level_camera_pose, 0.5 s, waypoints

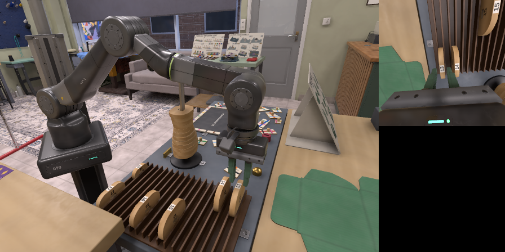R 109 360 430, 0 100 0, -89 0 46, 24. Base. Camera 464, -2 43 90, 100 5 0
R527590357500600500411500546024 B500500500

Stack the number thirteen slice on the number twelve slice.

R527597357
